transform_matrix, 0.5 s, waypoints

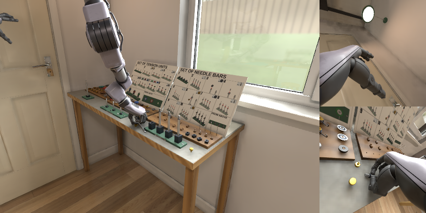R 118 -406 -1, 2 -4 -100, 6 -100 4, 0, tips 15 37 108, 21 54 109, 5 44 67, -11 40 60, -27 38 54. L 289 257 455, 92 -15 -37, -34 20 -92, 96, tips 15 12 123, 26 -105 124, 5 -106 125, -16 -106 122, -40 -102 103. Base. Camera -752 -495 434, 93 -2 -35, -2 -100 1
right matrix: 0.998 0.063 0.016 0.118 0.063 -0.997 -0.035 -0.406 0.014 0.036 -0.999 -0.001; gripper: 0.000; thumb: 0.015 0.037 0.108; index: 0.021 0.054 0.109; middle: 0.005 0.044 0.067; ring: -0.011 0.040 0.060; little: -0.027 0.038 0.054
left matrix: -0.208 -0.339 0.917 0.289 -0.969 0.202 -0.145 0.257 -0.136 -0.919 -0.370 0.455; gripper: 0.096; thumb: 0.015 0.012 0.123; index: 0.026 -0.105 0.124; middle: 0.005 -0.106 0.125; ring: -0.016 -0.106 0.122; little: -0.040 -0.102 0.103
base: 0.000 0.000 0.000

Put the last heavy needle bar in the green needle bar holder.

right matrix: 0.992 0.061 0.109 0.121 0.061 -0.998 0.006 -0.405 0.109 0.001 -0.994 0.009; thumb: 0.016 0.040 0.106; index: 0.020 0.050 0.107; middle: 0.005 0.045 0.064; ring: -0.011 0.041 0.057; little: -0.027 0.039 0.052
left matrix: -0.208 -0.341 0.917 0.289 -0.969 0.202 -0.145 0.257 -0.135 -0.918 -0.372 0.455
